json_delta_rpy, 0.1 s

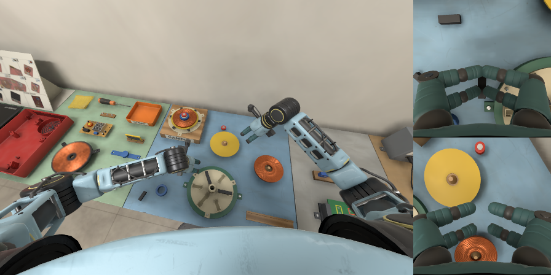R 491 -220 117, 28 21 -94, 60 -80 0, 15, tips 19 -15 109, 19 16 109, -19 16 109, -19 -16 109. L 394 65 39, 34 -5 -94, -29 -96 -5, 0, tips 19 6 108, 19 -6 107, -19 -10 110, -19 9 110. Base. Head -4 57. Camera 123 -5 671, 54 -3 -84, -6 -100 0

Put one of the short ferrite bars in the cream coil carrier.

{"right": {"position": {"x": 0.1, "y": -0.3, "z": -0.2}}, "left": {"position": {"x": -7.0, "y": -21.7, "z": 2.2}, "rotation": {"roll": 0.9, "pitch": -0.7, "yaw": -3.7}, "thumb": {"thumb_x": 0.0, "thumb_y": 0.9, "thumb_z": 0.5}, "index": {"index_x": 0.0, "index_y": -1.2, "index_z": 0.9}, "middle": {"middle_x": 0.0, "middle_y": -1.0, "middle_z": 1.0}, "ring": {"ring_x": 0.0, "ring_y": 1.0, "ring_z": 1.0}}}
